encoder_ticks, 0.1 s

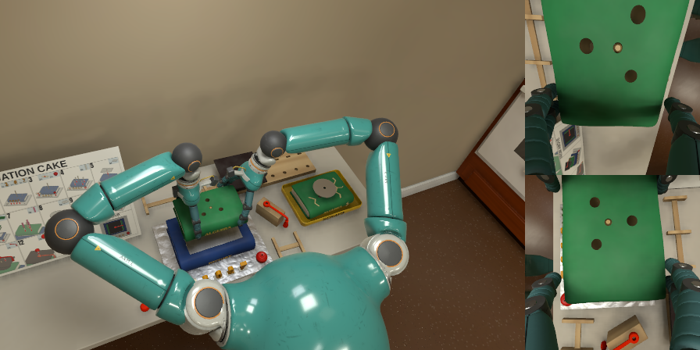R joints 140 54 -86 112 120 -58 79, 407 66 190, -3 45 -89, 100 8 1, 126, tips 0 -73 146, 12 71 148, -12 72 147. L joints 132 82 -76 124 -63 95 -103, 396 195 191, -1 1 -100, -100 -8 1, 126, tips 0 74 146, 12 -71 147, -12 -71 147. Torso joints 367. Base. Camera -243 307 1133, 58 -29 -76, -33 -94 11
3639,2665,1072,3320,3409,1389,2950,126,0,-73,146,12,71,148,-12,72,147,3554,2985,1180,3457,1331,3126,875,126,0,74,146,12,-71,147,-12,-71,147,367,0,0,2048

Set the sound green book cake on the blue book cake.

3622,2660,1052,3335,3382,1419,2956,113,0,-62,149,12,59,151,-12,66,149,3536,2989,1161,3480,1303,3094,879,113,0,61,150,12,-61,150,-12,-62,150,367,0,0,2048
